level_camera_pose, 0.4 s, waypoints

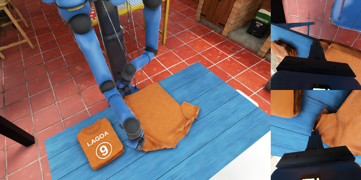R -48 850 271, 5 99 -9, 50 5 87, 3. L -167 851 616, -39 88 -26, 78 47 41, 2. Base. Camera 1676, -6 79 61, 100 7 0
R488712318505599491550505587003 L458713404461588474578547541002 B500500500

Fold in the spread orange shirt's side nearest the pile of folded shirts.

R488717317504600494554503584000 L457716403460588474576547545000
